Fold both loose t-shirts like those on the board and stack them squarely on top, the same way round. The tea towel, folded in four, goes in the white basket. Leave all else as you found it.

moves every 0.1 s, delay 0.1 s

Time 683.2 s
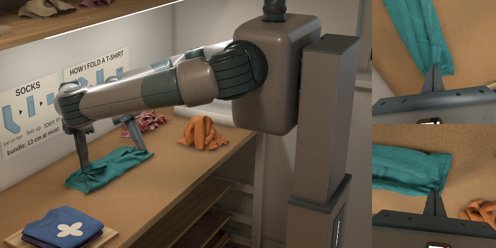C522 R456716720539589477554497584003e512633740 L409710671511599494568488428002e427626595

R498507502499499497500 L492517505499504498500
R499505501499500497500 L494515504499504498500
R500503501 L496510502
hold
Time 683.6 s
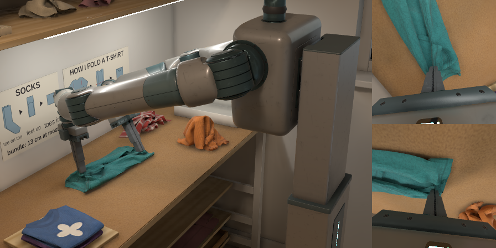C522 R454719721543587475554497584003e507634733 L406717673515598491563484424002e431629604

hold
hold
hold
hold
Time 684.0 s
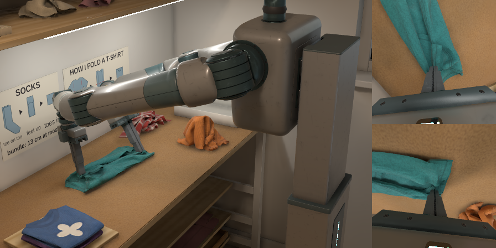C522 R454719721543587475554497584003e507634732 L405718674515598491563484424002e431629605

hold
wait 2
R502498499500500500510 L502499499500500500510
R502498499500500500509
hold
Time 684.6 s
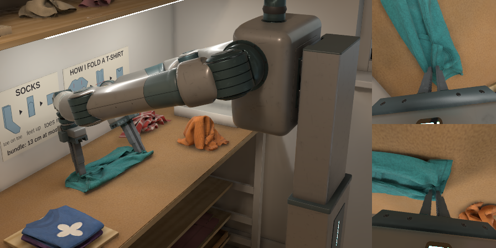C522 R454719721543587475554497584012e507634732 L405718674515598491563484424012e431629605

L501498499500500500497
hold
L501498499500500500503
R502499499500500500512 L501499499500500500515
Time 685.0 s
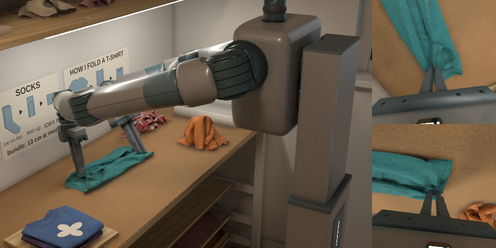C522 R454719721543587475554497584012e507634733 L405718674515598491563484424012e431629605

hold
hold
hold
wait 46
R501499499500500500511 L501499500500500500511
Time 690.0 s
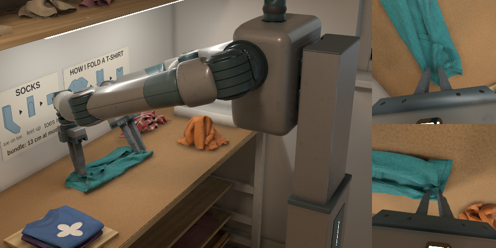C522 R454719721543587475554497584024e507634732 L405718673515598491563483424024e431629605

hold
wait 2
L502498499
hold
hold
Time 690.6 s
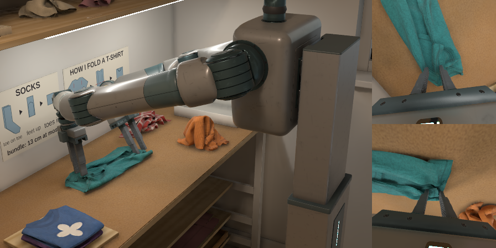C522 R454719721544587475554497584035e507634732 L405718674515598491563483424035e431629605

L501499499
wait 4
R503498499
hold
hold
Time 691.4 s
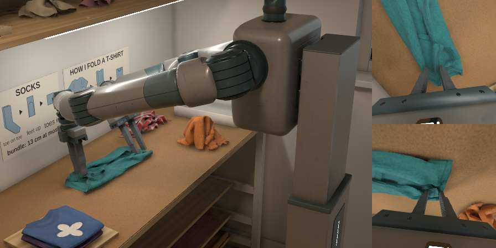C522 R454719721544587475554497584035e507634733 L405718674515598491563483424035e431629605

hold
hold
R497490501501500502500 L500491499
R493480504502500504500 L500483500
R489471506503500506500 L499476500
